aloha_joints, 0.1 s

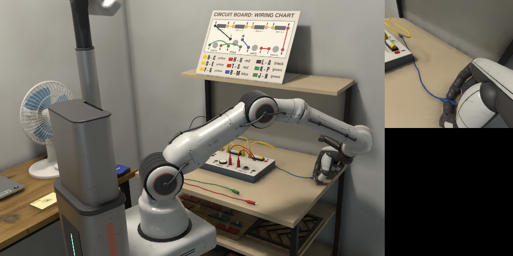R joints 21 56 63 23 84 -98, 725 -71 748, -27 31 -91, 75 66 0, 0, tips 25 52 154, 26 79 157, 9 64 90, -14 60 81, -31 59 73. Torso joints 380. Camera -537 -967 1519, 56 75 -34, 79 -61 -5
[0.374, 0.969, 1.095, 0.394, 1.462, -1.716, 0.00, 0.025, 0.052, 0.154, 0.026, 0.079, 0.157, 0.009, 0.064, 0.090, -0.014, 0.060, 0.081, -0.031, 0.059, 0.073, 0.380]

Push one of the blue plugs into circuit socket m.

[0.374, 0.970, 1.097, 0.395, 1.460, -1.717, 0.01, 0.025, 0.050, 0.154, 0.026, 0.081, 0.157, 0.009, 0.064, 0.090, -0.014, 0.060, 0.080, -0.030, 0.058, 0.074, 0.380]
